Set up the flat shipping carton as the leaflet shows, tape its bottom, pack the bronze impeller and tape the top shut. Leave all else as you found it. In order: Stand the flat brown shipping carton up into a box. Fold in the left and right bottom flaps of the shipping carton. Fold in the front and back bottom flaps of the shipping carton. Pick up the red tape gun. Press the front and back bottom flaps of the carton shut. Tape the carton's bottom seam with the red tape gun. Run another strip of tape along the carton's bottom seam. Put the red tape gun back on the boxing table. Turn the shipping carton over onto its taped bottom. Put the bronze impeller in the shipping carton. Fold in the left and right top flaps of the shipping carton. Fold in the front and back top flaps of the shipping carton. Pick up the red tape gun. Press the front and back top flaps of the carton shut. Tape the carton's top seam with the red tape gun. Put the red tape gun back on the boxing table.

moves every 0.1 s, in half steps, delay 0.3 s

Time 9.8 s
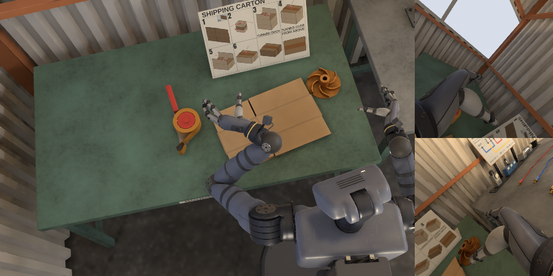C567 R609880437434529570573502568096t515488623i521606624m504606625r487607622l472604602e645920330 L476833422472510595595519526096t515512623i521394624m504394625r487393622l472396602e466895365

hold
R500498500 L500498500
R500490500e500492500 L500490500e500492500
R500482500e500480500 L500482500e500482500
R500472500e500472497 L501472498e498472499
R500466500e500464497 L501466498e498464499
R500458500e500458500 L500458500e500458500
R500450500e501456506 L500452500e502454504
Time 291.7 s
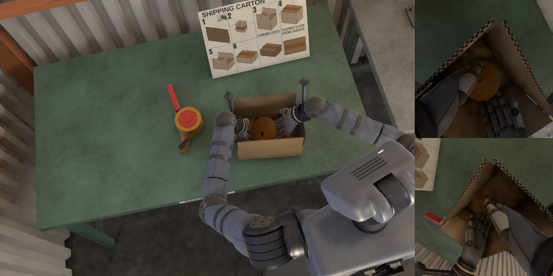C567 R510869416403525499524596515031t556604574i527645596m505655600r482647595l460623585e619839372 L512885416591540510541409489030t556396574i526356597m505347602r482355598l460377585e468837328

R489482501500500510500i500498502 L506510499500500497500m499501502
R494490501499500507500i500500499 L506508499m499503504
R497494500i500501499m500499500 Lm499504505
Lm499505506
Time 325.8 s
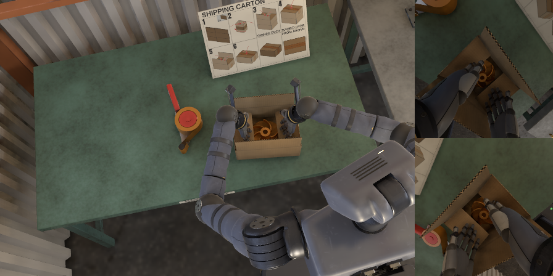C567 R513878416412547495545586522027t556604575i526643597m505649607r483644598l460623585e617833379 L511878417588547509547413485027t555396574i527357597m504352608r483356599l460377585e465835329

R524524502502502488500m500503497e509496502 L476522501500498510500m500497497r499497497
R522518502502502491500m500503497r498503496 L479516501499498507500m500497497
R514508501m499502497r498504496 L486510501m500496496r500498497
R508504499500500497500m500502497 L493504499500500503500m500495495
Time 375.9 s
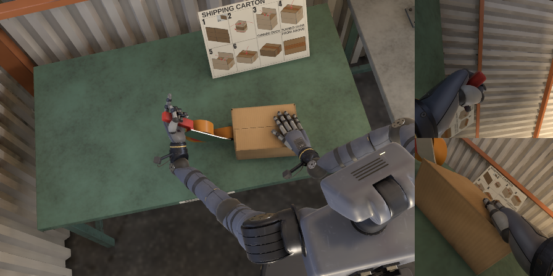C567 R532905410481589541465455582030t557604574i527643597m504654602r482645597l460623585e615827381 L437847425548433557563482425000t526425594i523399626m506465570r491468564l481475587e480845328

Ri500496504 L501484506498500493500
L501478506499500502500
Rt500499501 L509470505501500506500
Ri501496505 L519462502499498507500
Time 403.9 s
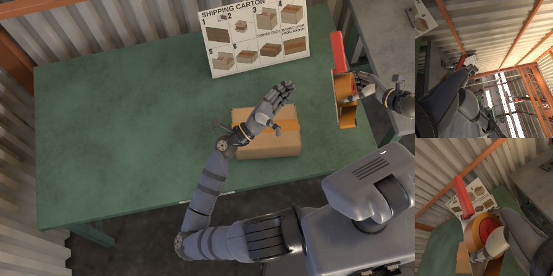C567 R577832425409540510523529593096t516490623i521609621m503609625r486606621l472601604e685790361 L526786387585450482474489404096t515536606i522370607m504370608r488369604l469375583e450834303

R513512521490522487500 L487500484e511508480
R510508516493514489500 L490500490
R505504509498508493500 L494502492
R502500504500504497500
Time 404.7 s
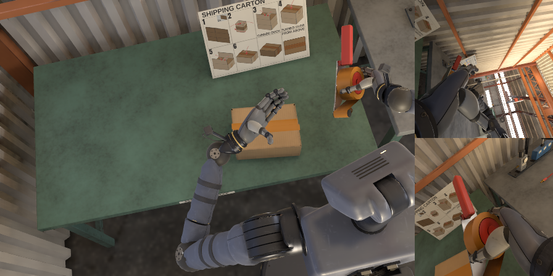C567 R583839434422557526551533579096t516490623i521609621m504609625r487607621l472601604e679792369 L521787382585450482474489404096t515536606i522370607m504370608r488369604l469375583e451835295

hold
R500496497
L498500499
Rt496527502i497479506l503498501
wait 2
Ri498476506m501481502l503496502 B501500502
B503500509
B506500519
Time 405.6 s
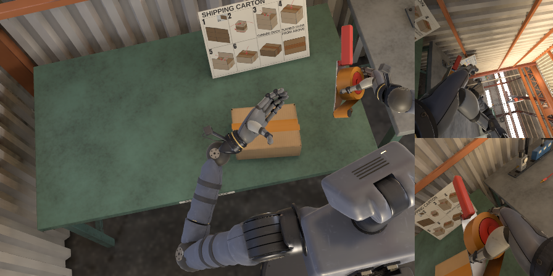C567 R582838433422556526551533579096t516490623i520611621m504609625r487607621l472602604e679792369 L521787382585450482474489404096t515536606i522370607m504370608r488369604l469375583e451835295

R497498500m501481501l503493503 B509500530
B513500540
B516501549
R497498500l504497501 B519501557
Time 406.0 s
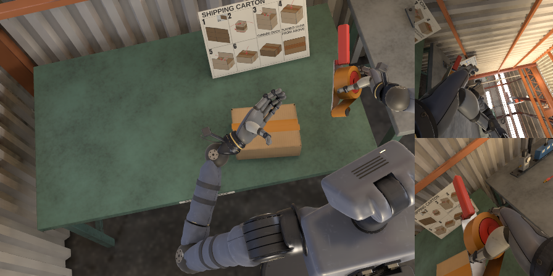C567 R579838435421556525549533581096t516490623i520611621m504609625r487606621l472602604e677792373 L519786382585450484476489403096t515536606i522370607m504370608r488369604l469375583e451835293

R497498500 L497500497 B521501563
L497500497 B523501569
B524502575
R497498497 B525502579
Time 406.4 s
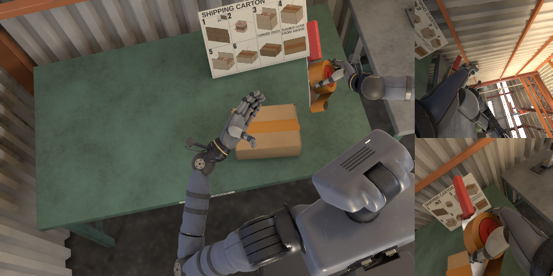C567 R556838442418556513537533587096t516490623i520611621m504609625r487606621l471601604e663792394 L504787381587450497490489401096t515536606i522370607m504370608r488369604l469375583e450835283

B526502580
B527502580
B527502581
R501496498 B526502580
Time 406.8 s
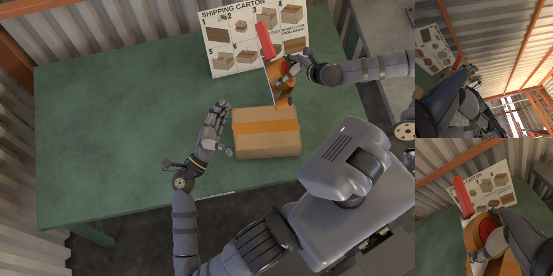C567 R520838446418556495517533593096t516490623i520611621m504609625r487606621l472601604e634792423 L483787376585450516512489401096t515536606i522370607m504370608r488369604l469375583e451835268

B525502577
B524502572
B523502567
B521501561
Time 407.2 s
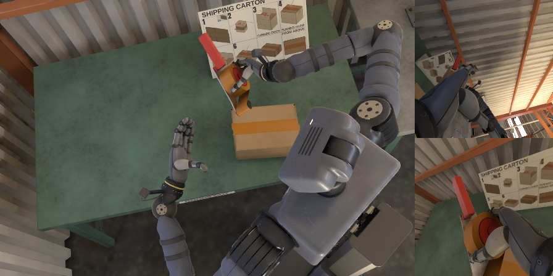C567 R481838442421556475495534594096t516490623i520611621m504609625r487606621l472601604e597792446 L461787364579450536535489407096t515536606i522370607m504370608r488369604l469375583e456835252

B518501553
Rr503491502l502497501 B515501545
R506496499 B512501537
B508501527
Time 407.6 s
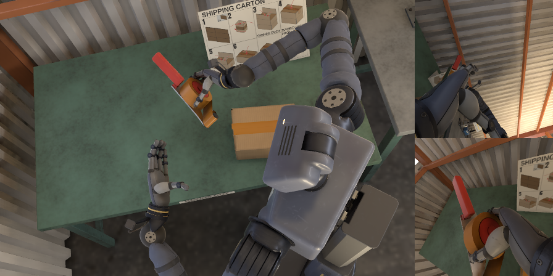C567 R448838431428557460476533591096t516490623i520611621m504609625r487606621l472601604e562792459 L445787351570450551553489416096t515536606i522370607m504370608r488369604l469375583e463835240

R504496501l503499500 B505501517
R506496502 L506498502
hold
hold
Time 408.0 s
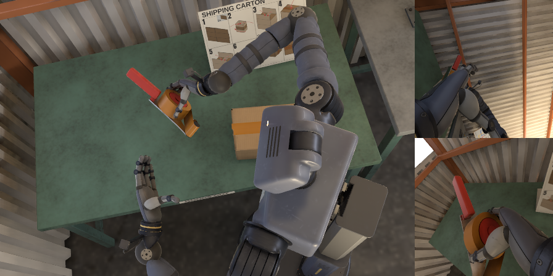C567 R432838422433557452466533588096t516490623i520611621m504609625r487606621l472601604e541792463 L437787342564450558562489423096t515536606i522370607m504370608r488369604l469375583e468835234

R503498500
hold
hold
hold
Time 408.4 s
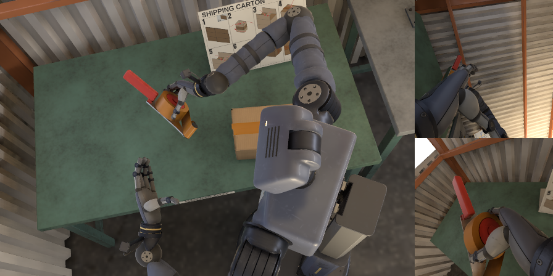C567 R431838421433556451464533587096t515490623i520611621m504609625r487606621l472601603e539792463 L437787341563450559563489423096t515536606i522370607m504370608r488369604l469375583e468835234

hold
R502504501501502498500l501499501 B500500500
R502512504502506494500
R502526507503510487500
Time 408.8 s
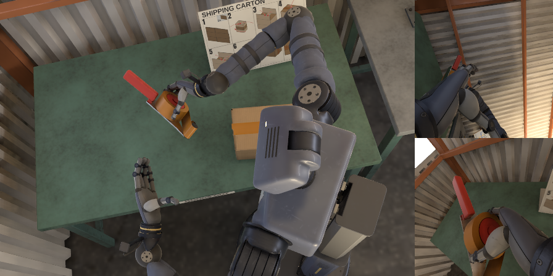C567 R431838421433556451465533587096t515490623i521611621m504609625r487606621l472601603e540792463 L437787341563450559563489423096t515536606i522370607m504370608r488369604l469375583e468835234

R502536510504514483500l502496502
R503548513506518477500
R501554514509520474500
R502558517507522472500
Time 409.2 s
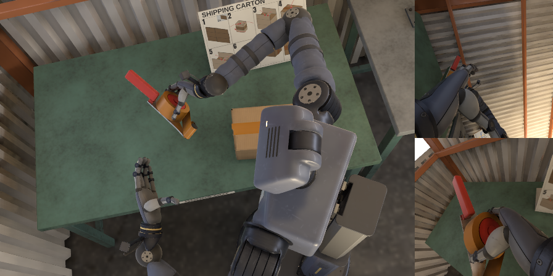C567 R431841422434560455470534589096t515490623i520611621m504609625r487606621l472602603e538793463 L437787341563450559563489423096t515536606i522370607m504370608r488369604l469375583e468835234

R502558517507522472500e449514484
R502558517509522471500r502491502l502494503
R500556516510522472500
R502558517509524471500
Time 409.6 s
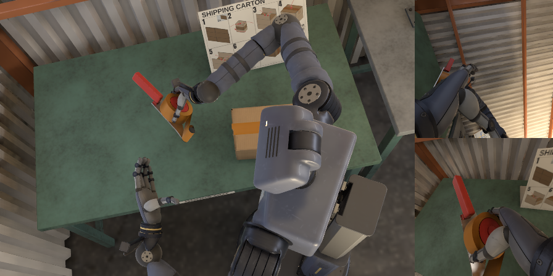C567 R431854426441574467489534594096t515490623i520611621m504609625r487606621l472602604e529797460 L437787341563450559563489423096t515536606i522370607m504370608r488369604l469375583e468835234

R502558517507524472500l503496502
R502558517507522472500
R502558517510522472500e448520465
R499558517510522472500e446520461
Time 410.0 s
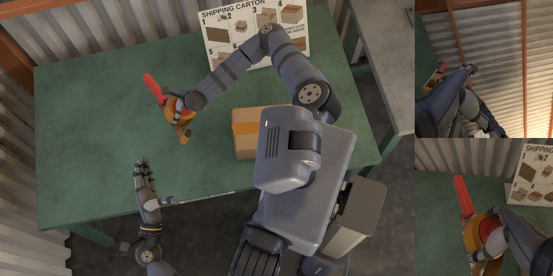C567 R432867430454587480512528595096t516490623i520611621m504609625r487606621l471601604e518802456 L437787341563450559563489423096t515536606i522370607m504370608r488369604l469375583e468835234

R497558516509522474500e447522457
R500560516506520474500
R501560514506520477500
R501562511507518479500
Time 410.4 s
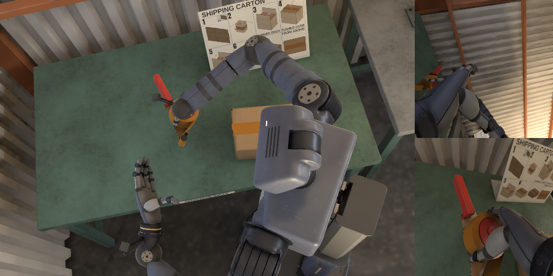C567 R433881435471595492533518593096t516490623i520611621m504609625r487606621l471601604e507807448 L437787341563450559563489423096t515536606i522370607m504370608r488369604l469375583e468835234

R501560508507514482500
R499552507506510487500
R501546506503508490500
R500534503502504494500
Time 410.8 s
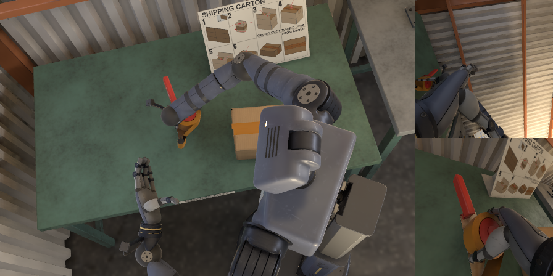C567 R433895438488599499548507587096t516490623i520611621m504609625r487606621l471601604e497813437 L437787341563450559563489423096t515536606i522370607m504370608r488369604l469375583e468835234

R502524501
R502514501t495527502i499476506l504497501
R500506500
hold
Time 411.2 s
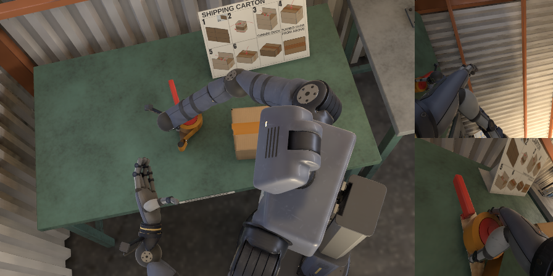C567 R433906439496600501554501584096t516490623i520611621m504608625r487606621l471601604e491819427 L437787341563450559563489423096t515536606i522370607m504370608r488369604l469375583e468835234

R500500500
hold
R500500500500502500500
hold
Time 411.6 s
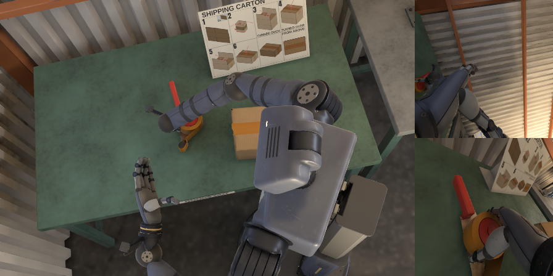C567 R434908439496600501554501584096t516490623i521611621m505608625r487606621l472602604e491820425 L437787341563450559563489423096t515536606i522370607m504370608r488369604l469375583e468835234

hold
R500500500502500501500
hold
hold
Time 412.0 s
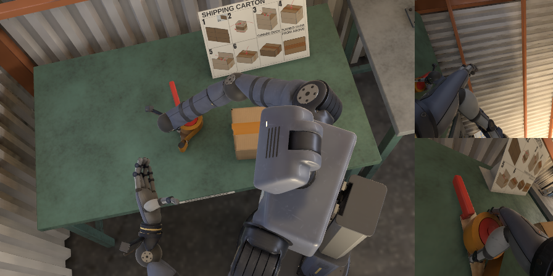C567 R434908439496600501554501584096t516490623i521611621m505608625r488606621l472602604e490820425 L437787341563450559563489423096t515536606i522370607m504370608r488369604l469375583e468835234

hold
R500502500
R500504500
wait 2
Rt497514502i499489503m500490501r501496501l502498501
Rt499500500i500500501m500500501r500500501l500501500
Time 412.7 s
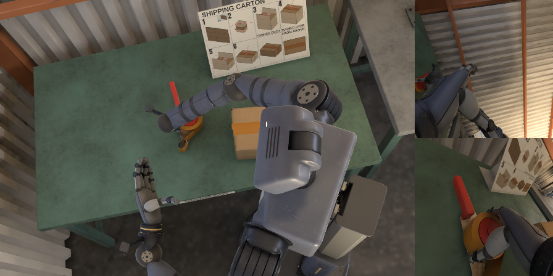C567 R433908439496600501554501584096t516490623i521611621m505608625r488606621l472602604e490820425 L437787341563450559563489423096t515536606i522370607m504370608r488369604l469375583e468835234

Rt500499500i500501499m500502499r500501500
Rt499497500i500501499m500502499r500502499l500502499
Rt499498499i499501498m500503497r500503498l500503498
Rt499495498i499508494m500507495r500507496l500509494
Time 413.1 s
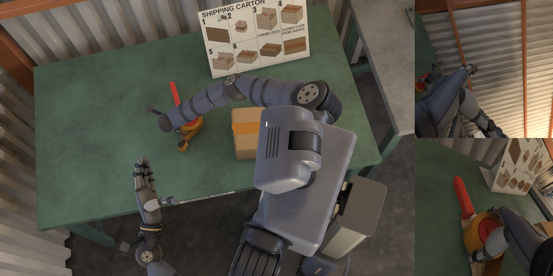C567 R433908439496600501554501584096t517489623i522614620m504610625r487608621l472602603e490820424 L437787341563450559563489423096t515536606i522370607m504370608r488369604l469375583e468835234

Rt498489493i499511491m500507494r500508495l501509493
Rt498490493i500507495m500503497r500505497l501507495
Rt498496497i500501501l500505496
Rt500501501i500496505l499503497
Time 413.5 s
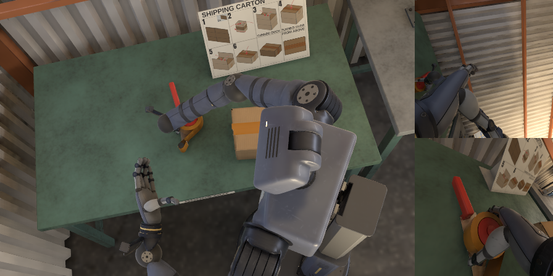C567 R434909439496600502554501584096t517483621i521618616m504615621r487613618l472607600e490820424 L437787341563450559563489423096t515536606i522370607m504370608r488369604l469375583e468835234

Rt500503501i500493505
Rt501502501i500493504
Rt500501500
Rt502500500
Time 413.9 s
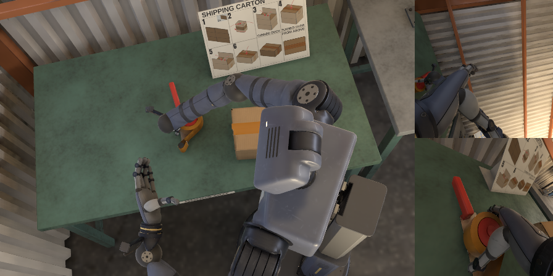C567 R434909439496600502554501584096t515476617i521621615m504617619r487617616l473612597e490820424 L437787341563450559563489423096t515536606i522370607m504370608r488369604l469375583e468835234

Rt501500500
Rt499500500
hold
hold
hold
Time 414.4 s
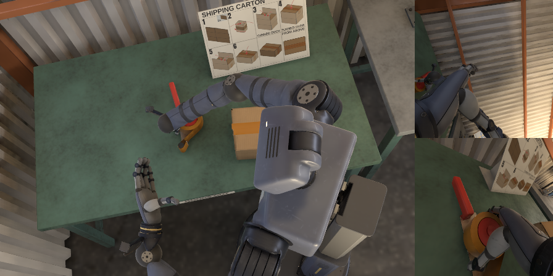C567 R434909439496600502554501584096t517478618i521615618m504617619r487617616l473610598e490820424 L437787341563450559563489423096t515536606i522370607m504370608r488369604l469375583e468835234

hold
R500502500
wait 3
R500492500t500494496i500507495m500506495r500507495l499508493
R500482500
R500466500t498495497e502480525
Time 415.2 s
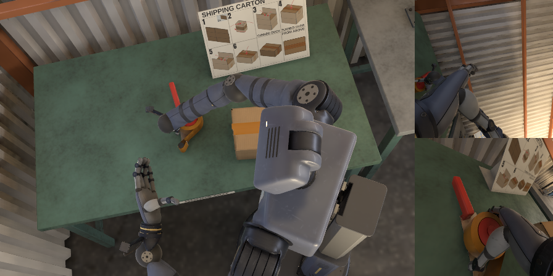C567 R433909439496600502554501584096t515478618i521615618m504617619r487617616l473611598e490820424 L437787341563450559563489423096t515536606i522370607m504370608r488369604l469375583e468835234

R500450500t500497498l499504496e505472532
R500436500500498500500e508468540
R500426500500494500500
R502418501500488500500
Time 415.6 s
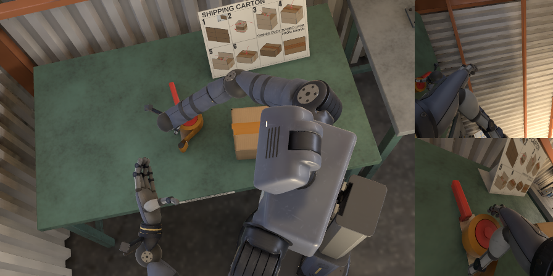C567 R433904439496600502554501584096t514473614i521622614m504622615r487623611l472617592e491818427 L437787341563450559563489423096t515536606i522370607m504370608r488369604l469375583e468835234

R502414501498484499500
R500420500498482499500
R500432500500484500500
R500452500501488498500e505470519
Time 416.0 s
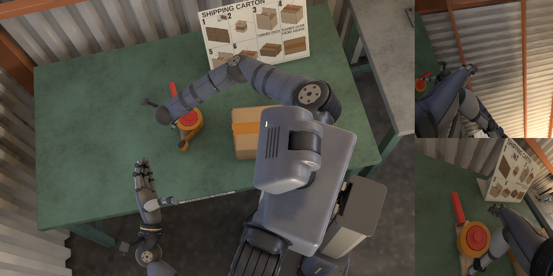C567 R433887439495600502549501587096t515471613i521622614m504623614r487624611l472618592e494811436 L437787341563450559563489423096t515536606i522370607m504370608r488369604l469375583e468835234

R500470500
R500486500498496499500
R500496500
R500500500500500500500
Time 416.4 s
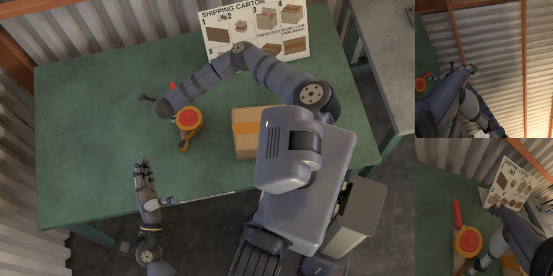C567 R434874439496600502540500592096t515471613i521622614m504623614r487624611l472618592e497804443 L437786341563450559563489423096t515536606i522370607m504370608r488369604l469375583e468835234

hold
hold
hold
hold
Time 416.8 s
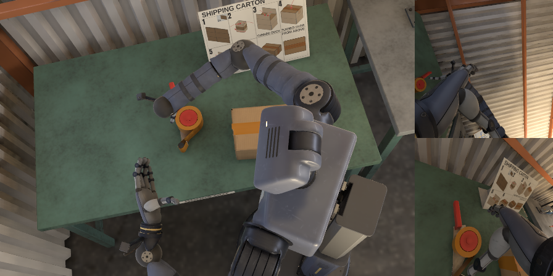C567 R433873439496600501539501592096t515471613i521622614m504623614r487624611l472618592e497802444 L437787341563450559563489423096t515536606i522370607m504370608r488369604l469375583e468835234

hold
hold
hold
hold
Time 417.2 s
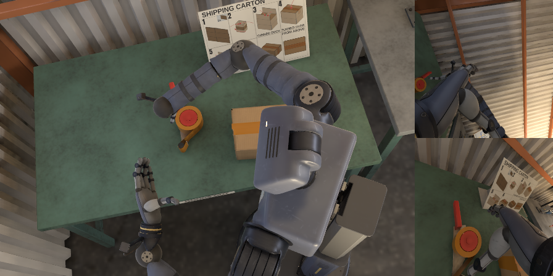C567 R433873439496600501539500592096t515471613i521622614m504623614r487624611l472618592e497802444 L437787341563450559563489423096t515536606i522370607m504370608r488369604l469375583e468835234

hold
hold
hold
hold
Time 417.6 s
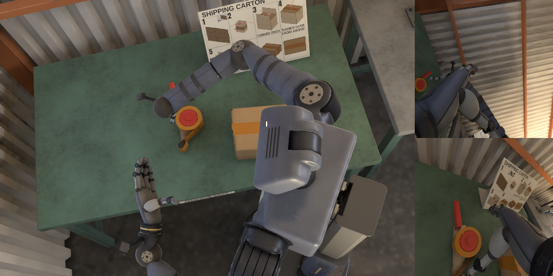C567 R433873439496600501539500592096t515471613i521622614m504623614r487624611l472618592e497802444 L437787341563450559563489423096t515536606i522370607m504370608r488369604l469375583e468835234

done
